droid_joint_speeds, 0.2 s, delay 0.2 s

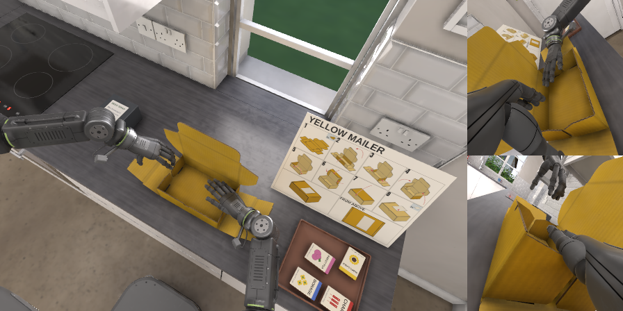R joints 29 26 -34 72 99 -56 -67, 531 -82 11, 1 48 -88, 38 81 45, 24, tips 46 88 62, 23 121 81, 4 129 86, -15 121 82, -33 101 75. L joints 68 52 -80 100 95 -46 -29, 515 134 130, 3 -9 -100, -37 92 -9, 81, tips 13 10 103, 18 -88 105, 3 -89 105, -11 -90 102, -24 -88 86. Torso joints 850. Base. Camera 290 -220 844, 46 20 -87, 48 -88 5

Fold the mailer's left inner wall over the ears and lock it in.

[0.00, 0.00, 0.00, 0.00, 0.00, 0.00, 0.00, 0.69, 0.000, 0.000, 0.000, 0.000, 0.000, 0.000, 0.000, 0.000, 0.000, 0.000, 0.000, 0.000, -0.002, 0.007, -0.009, 0.00, 0.00, 0.00, 0.00, 0.00, 0.00, 0.00, 0.00, 0.000, 0.000, 0.000, 0.000, 0.000, 0.000, 0.000, 0.000, 0.000, 0.000, 0.000, 0.000, 0.000, 0.000, 0.000, 0.000, 0.000, 0.000, 0.00]
